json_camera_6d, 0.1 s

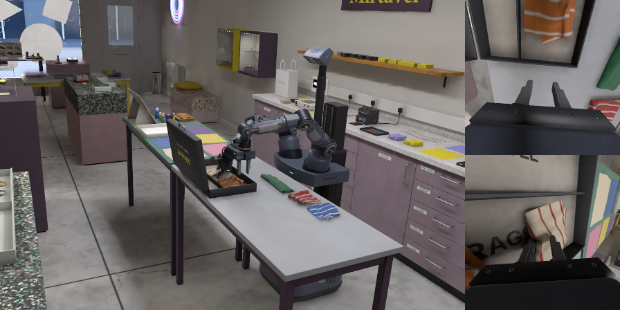R -76 95 2656, -32 51 80, -30 -85 43, 30. L 57 87 2346, -4 95 30, 90 -10 43, 40. Base. Camera 1774, 4 -95 -30
{"right": {"position": [-0.076, 0.095, 2.656], "rotation": [-0.900, 0.102, -0.424, -0.300, -0.851, 0.431], "gripper": 0.030}, "left": {"position": [0.057, 0.087, 2.346], "rotation": [-0.436, -0.289, 0.853, 0.899, -0.100, 0.426], "gripper": 0.040}, "base": [0.000, 0.000, 0.000]}

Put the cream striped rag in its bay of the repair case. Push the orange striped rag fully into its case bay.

{"right": {"position": [-0.075, 0.093, 2.652], "rotation": [-0.900, 0.102, -0.424, -0.304, -0.844, 0.441], "gripper": 0.030}, "left": {"position": [0.057, 0.087, 2.346], "rotation": [-0.436, -0.289, 0.853, 0.899, -0.100, 0.426], "gripper": 0.040}, "base": [0.000, 0.000, 0.000]}
